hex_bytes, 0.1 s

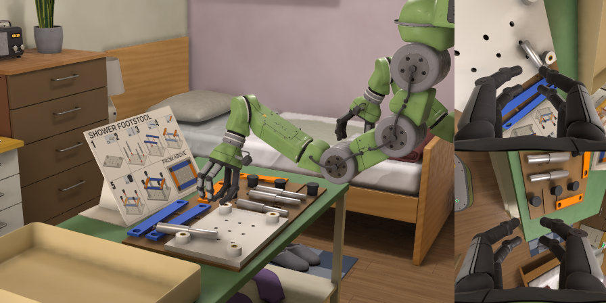R 385 536 1933, -37 91 21, -74 -42 53, 32, tips 18 -24 147, 18 24 146, -18 24 146, -18 -24 146. L -33 617 1637, -34 89 -29, -73 -45 -52, 26, tips 18 21 147, 18 -21 146, -18 -21 146, -18 21 147. Base. Camera 741, 0 29 96, 100 -1 0

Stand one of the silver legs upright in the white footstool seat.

800800800800800800BE480080080080080080080080080080080080081F8378318777F1751CA2800800800800800800800800800800800800800800800
